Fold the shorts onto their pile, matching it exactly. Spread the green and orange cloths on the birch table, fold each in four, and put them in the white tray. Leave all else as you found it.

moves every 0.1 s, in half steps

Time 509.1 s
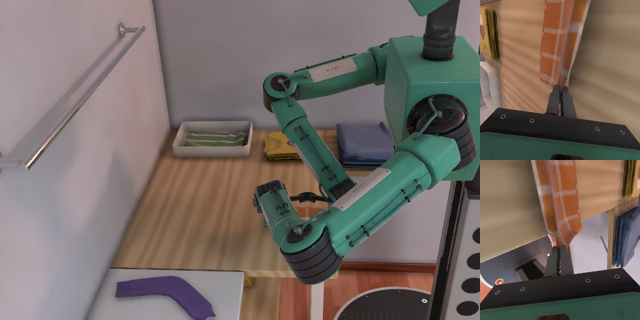C532 R566750560506578562508438578003e527662598 L518750565506578562493562422004e532680443

R499528478509500499500e513544475 L499526480511500500500
R499526478509500499500e515554482 L499526480508500501500
R499526478509500499500e516548478 L499526478508500501500
R500524477508500501500 L500522477509500499500
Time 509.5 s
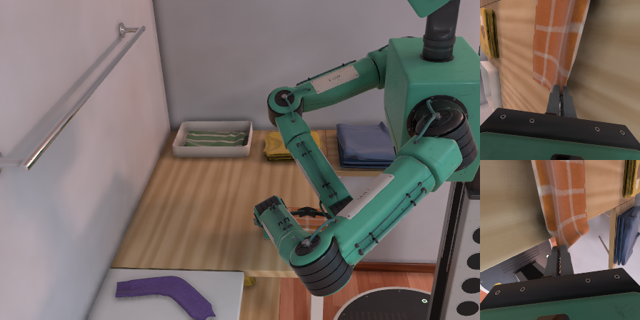C532 R566756555507574567507433573003e530672593 L517756560507574567492567426004e537683439

R500522477506500500500 L498520476507500498500
R500520477504498499500 L500520477506500500500
R500512487 L500512487
R501504496502500501500 L501504496
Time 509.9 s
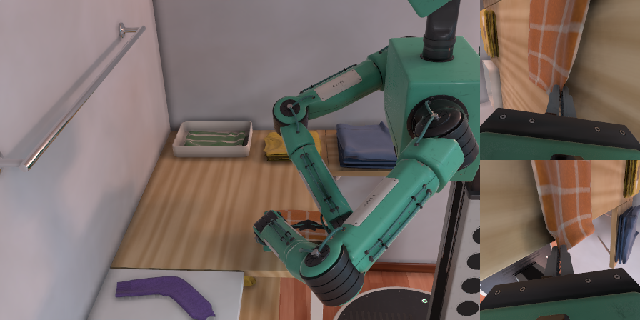C532 R565760550507571570507430571003e533676588 L517761555507571570493571430004e541685435

hold
hold
hold
hold
L503498503
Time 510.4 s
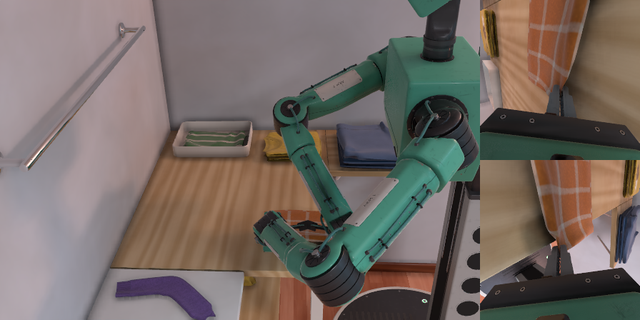C532 R565760550507571570507429570003e533676587 L517761555507571570493571430004e541685435

L502498505
hold
hold
hold
R502498501500500500510 L502498501500500500510
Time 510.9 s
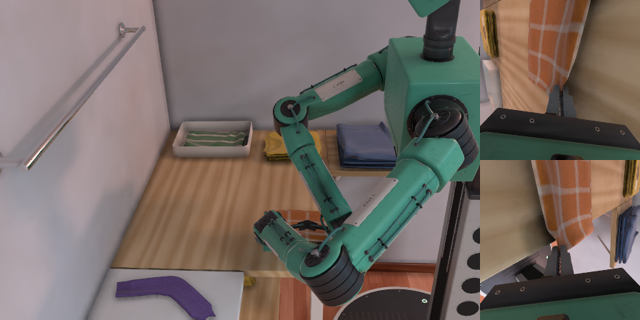C532 R565760550507571570507429570003e533676587 L517761555507571570493571430004e541685435

R502496501500500500506 L502498501500500500505
hold
R502498501500500500497
hold
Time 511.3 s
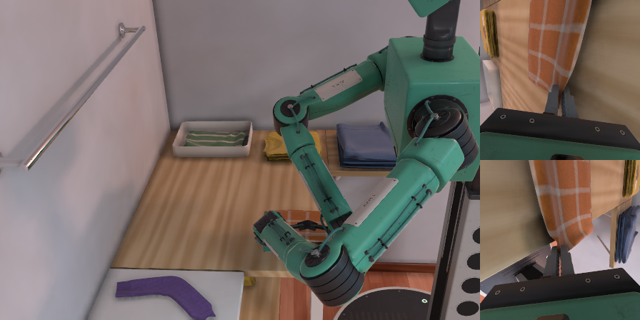C532 R565760550507571570507429570005e533676587 L517761555507571570493571430007e541685435

R504500501500500500504
R504498501500500500510 L502496501500500500507
R502498501
R500496500500500500507 L502496501500500500515
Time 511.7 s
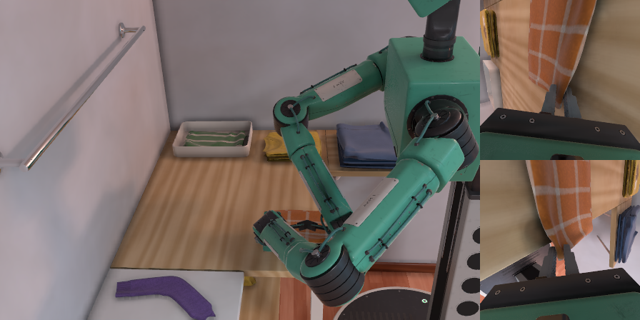C532 R565760550507571570507429570022e533676587 L517760555507571570493571430022e541685435

hold
hold
L502498501
R502496494 L502496494
R501494485e505508493 L501492485
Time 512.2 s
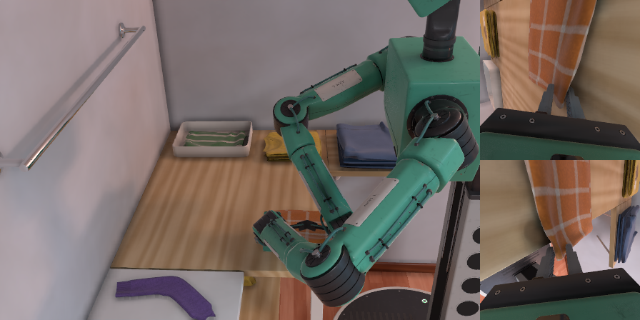C532 R565759550507571571507429570022e533676587 L517760555507571570493571430022e542685435

R502494484497500501503e506522502 L501492485497500501500
Re505534515
Re507542522 L502498501
R499498502e508540518 L503498499500500500503
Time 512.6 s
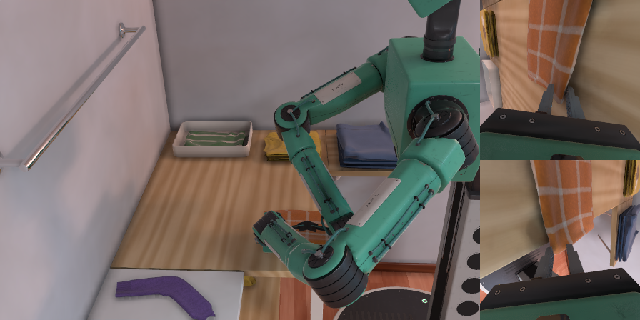C532 R565759547507571570507430571025e535682589 L517759552507571570493570429022e542684433

R500494489 L502496490
R501492481 L501492481
R500492477e509510488 L500490477498500499500
R499486478496500501505e505510498 L499484478494500500504
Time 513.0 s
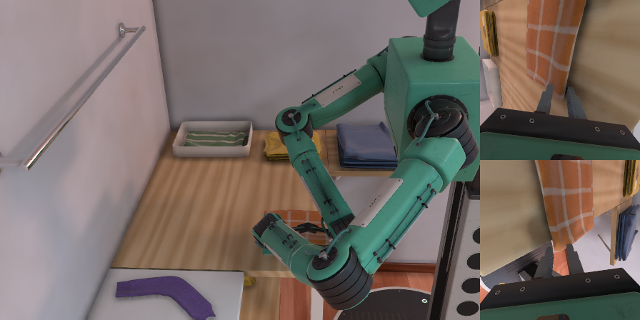C532 R565757544507571570507430571025e536685588 L516758549507572570493570429025e544682431

R497468484487500502500 L497468484487500502500
R495452490478500503504e478464524 L495452490480500503504e479452499
R495444492476500502500e471438521 L496444492476500502500
R495446496480496503500e474438520 L497446490478496501500
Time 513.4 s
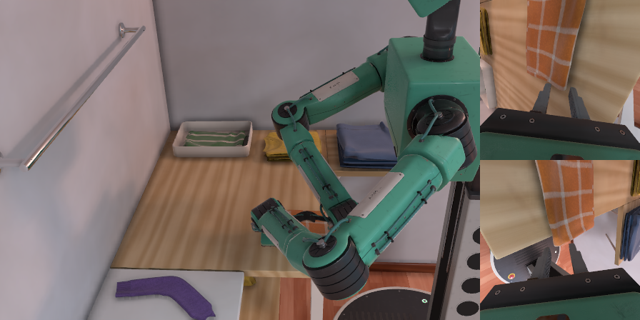C532 R563749541506580560508440580033e533679592 L515750546506580560492560421033e541674430

R494458506485486505500e481452517 L497452486487484495500
R494470517492478505505e486464516 L496458482495474492500
R492472521494476506500 L497460480498470489500
R492472523495474509500 L497460480498470489500
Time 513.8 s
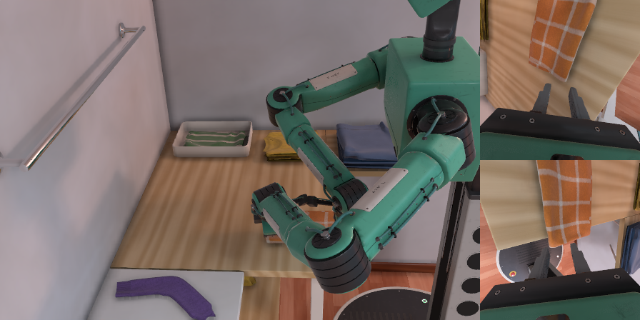C532 R562742543495585553499447585038e529670595 L514741542501583555509555417033e542668427

R492472523495474509500 L498460482498470489500
R492474523495474507504 L498462482498470489500
R492472523494474506500 L496462482500470489500
R492472521494474506500 L497460480500470489500
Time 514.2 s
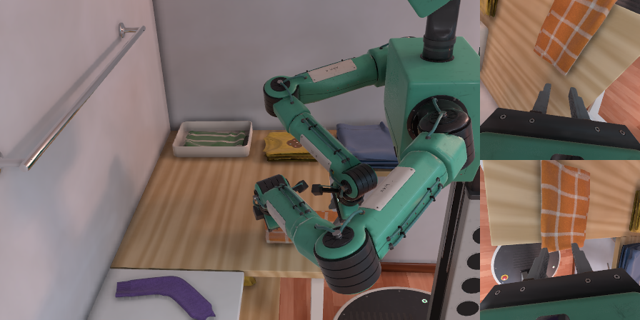C532 R559736547481586547485450586042e527663599 L513732537496584554531553421033e546664422

R492472521493474508500 L499462480498470489500
R492474521495474509505 L499462480498470489500
R494472521495474509500 L496462482497470490500
R492472521495476507500 L497462480497470490500e510474489
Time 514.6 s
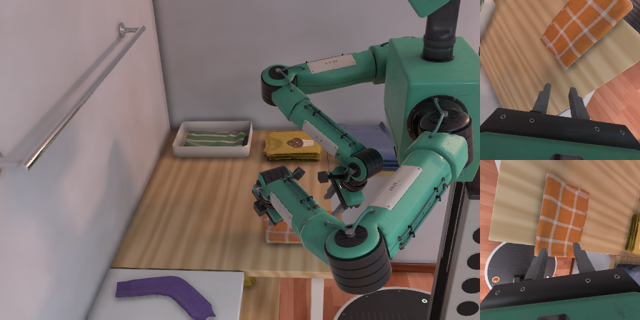C532 R558730551468587538471453583047e525656603 L512725533491585551552548430033e550661419

R492472521494476506500 L499462480498470489500e510474489
R496476518495478507500 L498464482500474489500e512484491
R498486510497486503500 L501480492498484493500
R501494504499496502503 L501492498
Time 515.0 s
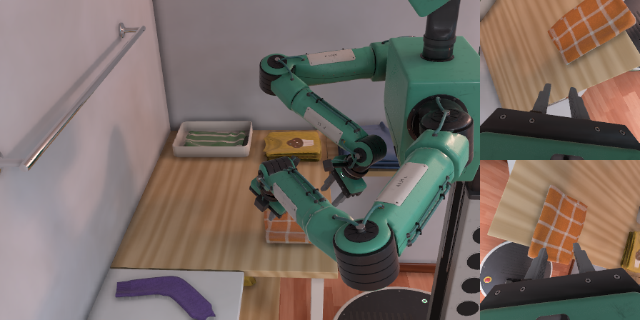C532 R556726554459587529461455580047e524650607 L511718529488587549567543440033e552657417

R501498503
hold
hold
hold
